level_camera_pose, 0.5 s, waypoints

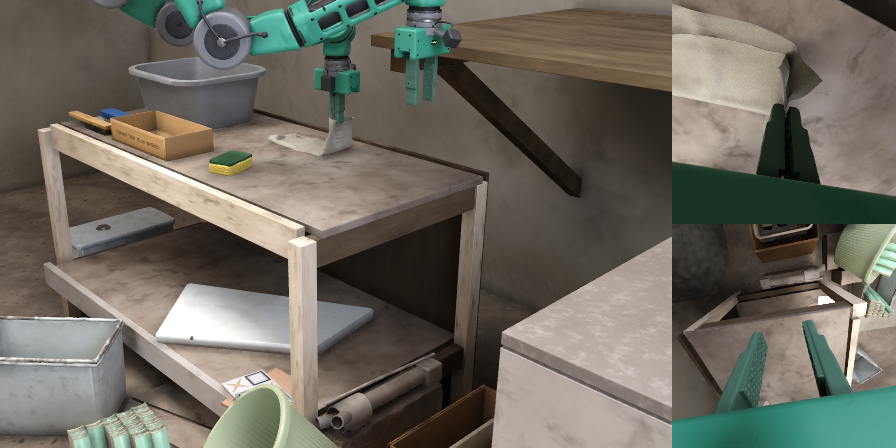R 158 309 1415, 0 100 0, -67 0 -74, 41. L 4 470 1886, 1 100 0, 76 -1 -65, 3. Base. Camera 1181, 0 36 93, 100 0 0
R539577604500600500433500426041 L501618722501600500576499435003 B500500500

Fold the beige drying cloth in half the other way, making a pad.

R540577603500600500433500426041 L480620739500600500576500435005
